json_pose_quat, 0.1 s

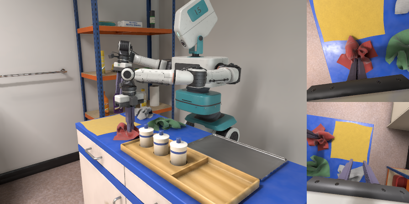R 497 -185 156, 17 0 -99, -1 -100 0, 40. L 598 83 33, 0 0 -100, -100 -1 0, 2. Base. Camera 1114 934 404, -59 -77 -24, -79 61 -1
{"right": {"position": [0.497, -0.185, 0.156], "rotation": [0.001, -0.996, 0.005, -0.086], "gripper": 0.040}, "left": {"position": [0.598, 0.083, 0.033], "rotation": [0.002, -0.709, 0.705, -0.002], "gripper": 0.002}, "base": [0.000, 0.000, 0.000]}

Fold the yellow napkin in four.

{"left": {"position": [0.599, 0.084, 0.030], "gripper": 0.000}}
